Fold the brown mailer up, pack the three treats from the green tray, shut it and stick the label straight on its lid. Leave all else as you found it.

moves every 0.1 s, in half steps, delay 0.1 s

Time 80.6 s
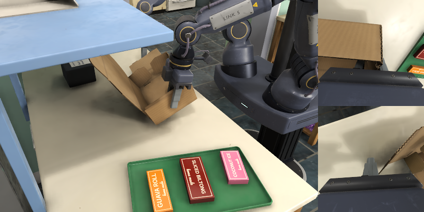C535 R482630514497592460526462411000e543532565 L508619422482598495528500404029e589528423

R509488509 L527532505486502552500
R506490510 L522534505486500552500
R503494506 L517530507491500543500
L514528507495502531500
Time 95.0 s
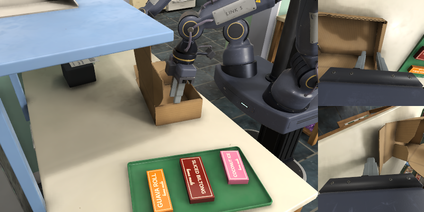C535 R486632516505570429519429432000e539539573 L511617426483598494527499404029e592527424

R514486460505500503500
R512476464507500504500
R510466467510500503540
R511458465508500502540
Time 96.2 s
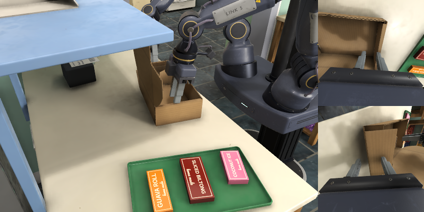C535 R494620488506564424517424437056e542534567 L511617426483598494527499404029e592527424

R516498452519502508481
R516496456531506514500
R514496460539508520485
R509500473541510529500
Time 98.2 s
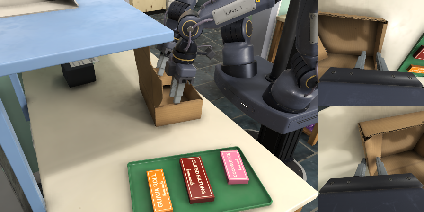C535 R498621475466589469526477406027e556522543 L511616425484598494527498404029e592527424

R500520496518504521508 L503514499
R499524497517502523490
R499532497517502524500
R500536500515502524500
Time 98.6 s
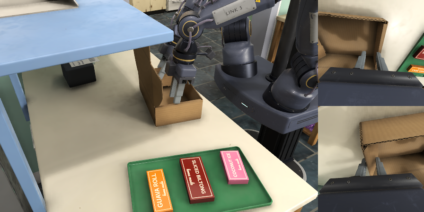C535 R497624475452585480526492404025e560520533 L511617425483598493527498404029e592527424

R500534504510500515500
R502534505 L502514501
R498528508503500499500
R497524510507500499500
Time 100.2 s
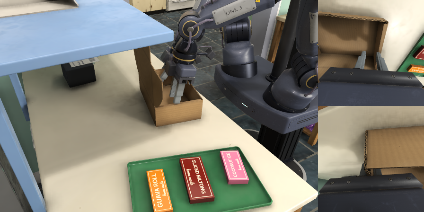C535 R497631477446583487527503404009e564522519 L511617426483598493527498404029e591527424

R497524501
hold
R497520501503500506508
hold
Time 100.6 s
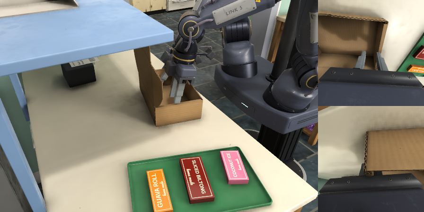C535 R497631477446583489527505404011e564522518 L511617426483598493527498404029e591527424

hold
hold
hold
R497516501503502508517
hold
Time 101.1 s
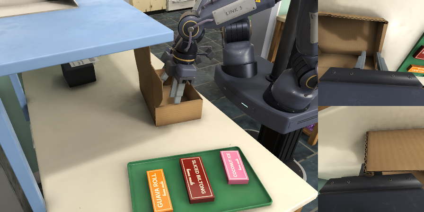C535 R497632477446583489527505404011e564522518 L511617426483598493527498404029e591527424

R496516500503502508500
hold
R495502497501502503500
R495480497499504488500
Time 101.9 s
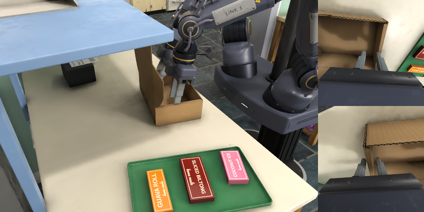C535 R497624477461592491526501403028e556522531 L511617425483598493527498404029e592527424

R514456469505498469500
R514498464503500486500
R508520480
R504524497
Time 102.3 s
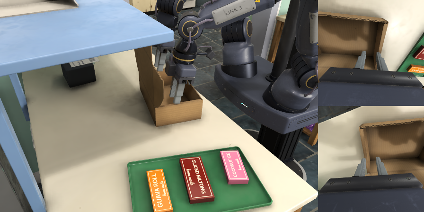C535 R498614472483598495527500404028e551524532 L511617425483598493527498404029e592527424

R501524503
R499524502
R499532502
R500534504
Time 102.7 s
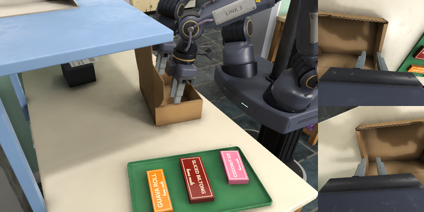C535 R498617471482598496526500404028e551524530 L511617425483598493527498404029e591527424

R500534504499500497500
R500528504
R500520504
R500516504
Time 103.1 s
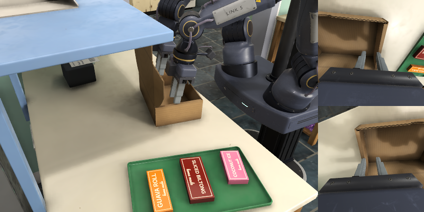C535 R498617471482598496526501404028e551524530 L511617425483598493527498404029e591527424

R499516502
hold
hold
R502486505500470500516 L519476481502476501540
R502458510504442502500 L537444459501452503540
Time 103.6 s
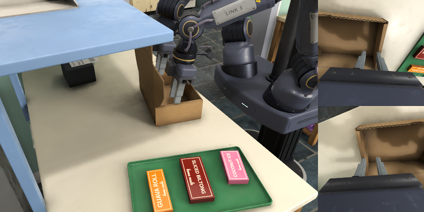C535 R498617471483598496526501404028e550525530 L511617425483598493527498404029e591527424

R498440521504426505500 L560442430497436505540
R491444529507428504500 L575472413497436505540
R478456543507426504500 L583494397495436504534
R469470551507426504500 L585502393496440503500
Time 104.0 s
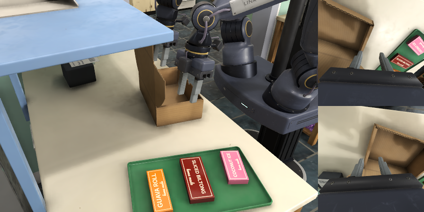C535 R498607475484598493566505425044e552523538 L521608413485598486561498421054e603523424

R464480560507426504500 L583502397496442503500
R461482561507426504500 L583506397496440503500
R461482561507428504500 L574522399495438504500
R461482561507426504500 L559542400495436504500
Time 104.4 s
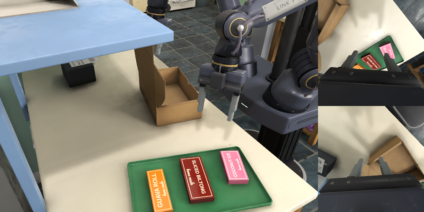C535 R490602486486598489594510468044e551524547 L538609391490597478589499454074e614521421

R460482563507426504500 L537570409496436503500
R464482560507430504500 L515586424496442503500
R477490540505454503500 L504564454496464503500
L502524483497486501500
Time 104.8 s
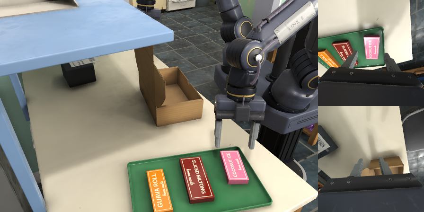C535 R482599499490599488598513518044e550525552 L546622373499596473600500496074e606524419

L500500500
hold
L499504502500500500490
L501516498
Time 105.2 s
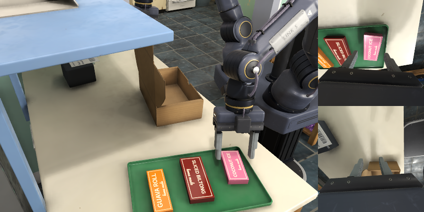C535 R481598500490599488596513526044e550525553 L546625370500596472600500503074e603524418

R502498501 L502532496500502500500
L503542495
L503540495
L504524497
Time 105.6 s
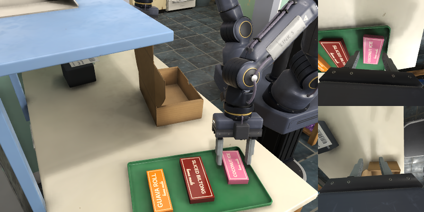C535 R481598500490599488596513526044e550525553 L546630370500596472600500502064e600526417

hold
L502500501
L502498501500500500478
hold
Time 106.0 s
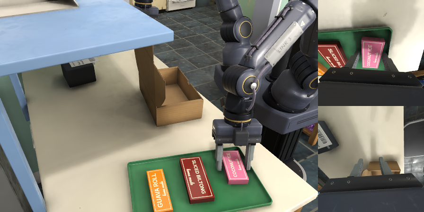C535 R481598500490599488596513526044e550525553 L547634369500596472600500502064e598527417

hold
hold
hold
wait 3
L504470505500500500490
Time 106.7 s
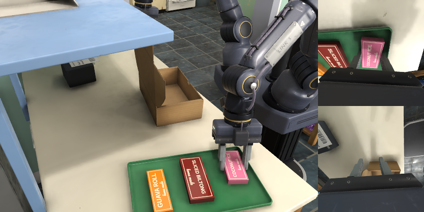C535 R481598500490599488596513526044e550525553 L547634369500596472600500502050e598527417

L507438513500504500500
L504410531499518502500
L498404551500534500500
L486412574500544500500
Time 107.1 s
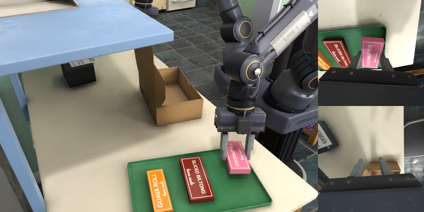C535 R481598500490599488596513526044e550525553 L547623372499596472600501497049e606524419

L473434590501546498500
L455460603500548500500
L445482609500546500500
L439494612500546500500
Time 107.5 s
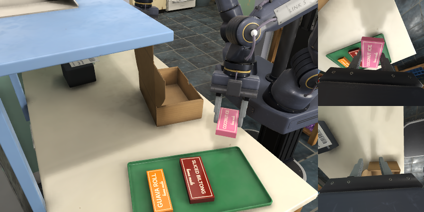C535 R481598501490599488596513526044e550525553 L542609389490596474594500466049e617521421

L440498611500544500500
L439498612500544500500
L439498612500544500500
L439498612502544501500
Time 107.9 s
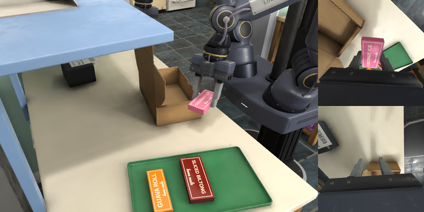C535 R481598500490599488596513526044e550525552 L529609411483596478579500438049e611521425

L441498613502544501500
L441498612502544501500
L440498611500544500500
L439498612502546501500
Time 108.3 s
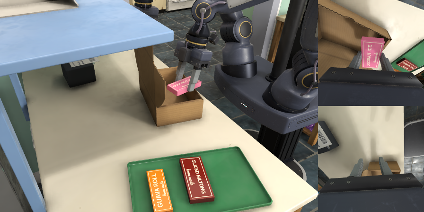C535 R481598501490599488596513526044e550525553 L517609434477596484556500417049e601522429

L441502612501544503500
L446520607501534503500
L453536593500520500500
L472528558
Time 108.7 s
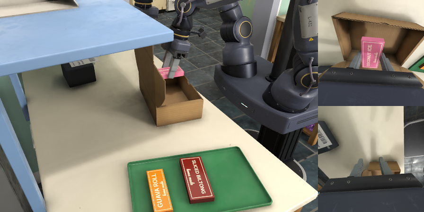C535 R481598501490599488596513526044e550525553 L504610457474596492530500405049e589525436

L491510522
L502498501501500503500
hold
hold
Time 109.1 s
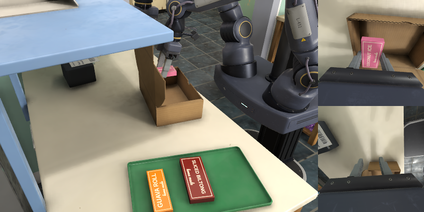C535 R481598501490599488596513526044e550525553 L500614464473596493526500403049e583528440

hold
hold
L502498496
L502496496
hold
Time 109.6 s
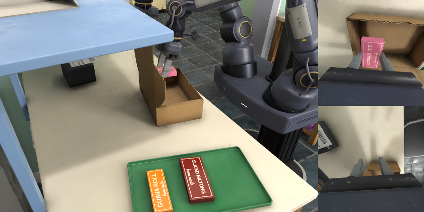C535 R481598501490599488596513526044e550525553 L500614464473596493526500403049e583528440

hold
hold
L503540499
L500578500500498500500
L501584498
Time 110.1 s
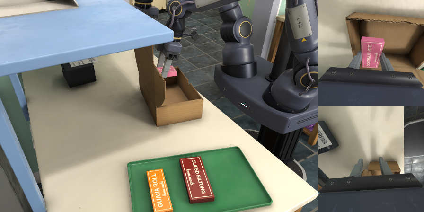C535 R481598501490599488596513526044e550525553 L500616464473596493526500403049e583528440

L500556500
L501542498
L498540499500500500510
L500528500500500500508
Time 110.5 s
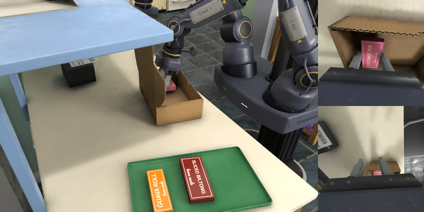C535 R481598501490599488596513526044e550525553 L500630464473596493527500404049e577532443

hold
L503498499
hold
hold
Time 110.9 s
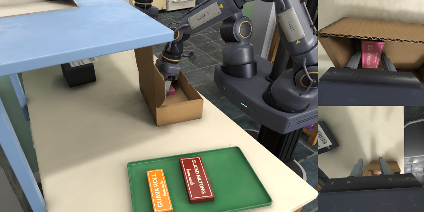C535 R481598501490599488596513526044e550525553 L500634464473596492527500404057e575533443

hold
L512462502
L521422502
L526390493
L525390475500500500525
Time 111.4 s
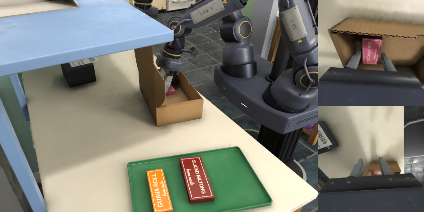C535 R481598501490599488596513526044e550525553 L501626464473596493527500404057e579530442

L526416437
L530450400
L534478375
L533492373
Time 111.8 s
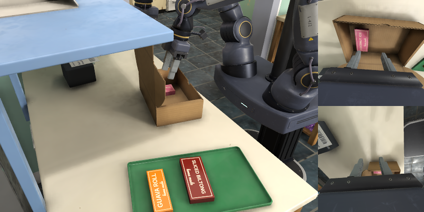C535 R481598501490599488596513526044e550525553 L507609453473596493527500404060e592524434

L533500373
L533500373
L532500374
L533500373
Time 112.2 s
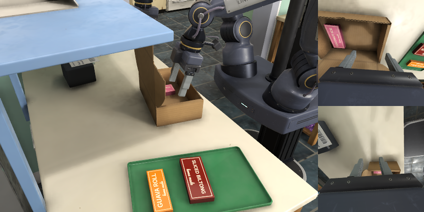C535 R481598501490599488596513526044e550525553 L513609427473596493527500404082e601523423

L533500373
L530500374500498500500
L526506378500492500500
L517512389500480500500
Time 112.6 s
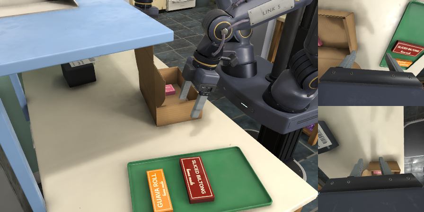C535 R481598501490599488596513526044e550525553 L519609400473596493527500404082e607524416

L511516411498458499500
L506520429498438499500
L500522439497426501500
L499526441499424502500
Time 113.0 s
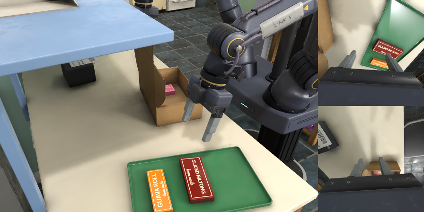C535 R481598500490599488596513526044e550525553 L522612381477596486551500414082e604526414

L497526444499426502500
L499528441500424500500
L498528443500424500500
L500528444500424500500
